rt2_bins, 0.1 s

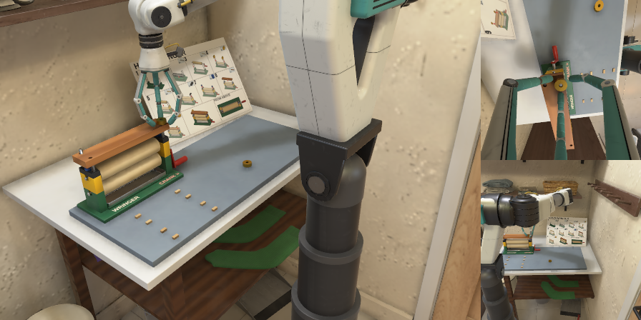R 586 -104 199, 0 0 -100, -78 62 0, 39, tips 0 -26 200, 22 13 199, -22 13 199. Base. Camera -306 624 706, 56 -67 -49, -77 -63 -3

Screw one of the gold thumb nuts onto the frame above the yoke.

0 128 128 128 128 128 170 201 128 130 128 127 127 128 130 127 128 128 128 128
